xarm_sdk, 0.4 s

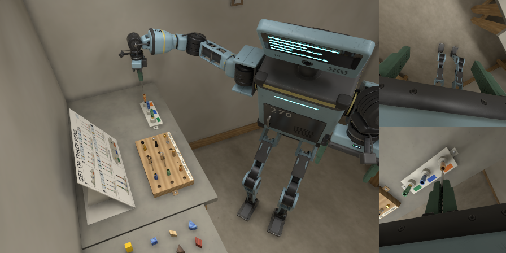R 173 -795 203, 0 0 -100, -85 -53 0, 4. L 484 193 412, 0 0 -100, 0 -100 0, 110. Base. Camera 1069 91 988, -61 -40 -68, -53 85 -2
right.set_servo_cartesian([173.1, -795.2, 203.3, 180.0, 0.1, -57.8])
right.set_gripper_position(30)
left.set_servo_cartesian([483.6, 193.3, 412.3, 179.8, 0.1, 0.0])
left.set_gripper_position(850)
base.move(0.0, 0.0, 0.0)

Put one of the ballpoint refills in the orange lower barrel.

right.set_servo_cartesian([171.9, -793.0, 174.2, 180.0, 0.1, -57.8])
right.set_gripper_position(0)
left.set_servo_cartesian([483.6, 193.2, 412.3, 179.8, 0.1, 0.0])
base.move(-0.1, -0.1, 0.0)
